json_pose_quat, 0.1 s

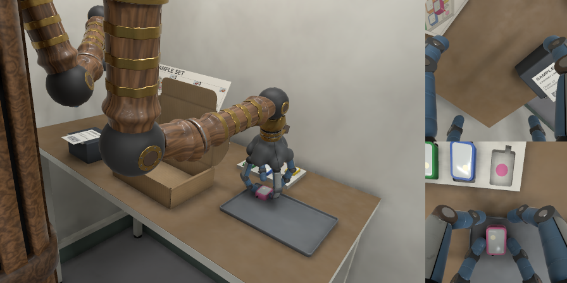R 589 -225 833, 25 2 -97, -62 -76 -18, 58, tips 0 -37 179, 39 0 179, 1 40 179, -39 0 179. L 476 439 967, 0 0 -100, 0 -100 0, 195, tips 0 110 179, 110 0 179, 0 -110 179, -110 0 179. Base. Camera -220 -588 1319, 75 54 -38, 61 -78 9
{"right": {"position": [0.589, -0.225, 0.833], "rotation": [0.055, -0.931, 0.341, -0.116], "gripper": 0.058, "thumb": [0.000, -0.037, 0.179], "index": [0.039, 0.000, 0.179], "middle": [0.001, 0.040, 0.179], "ring": [-0.039, 0.000, 0.179]}, "left": {"position": [0.476, 0.439, 0.967], "rotation": [0.000, -1.000, 0.000, 0.001], "gripper": 0.195, "thumb": [0.000, 0.110, 0.179], "index": [0.110, 0.000, 0.179], "middle": [0.000, -0.110, 0.179], "ring": [-0.110, 0.000, 0.179]}, "base": [0.000, 0.000, 0.000]}

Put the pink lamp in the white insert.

{"right": {"gripper": 0.048, "thumb": [0.000, -0.033, 0.176], "index": [0.032, 0.000, 0.176], "middle": [0.000, 0.031, 0.176], "ring": [-0.030, 0.000, 0.175]}, "left": {"position": [0.476, 0.440, 0.967], "rotation": [0.000, -1.000, 0.000, 0.000]}}
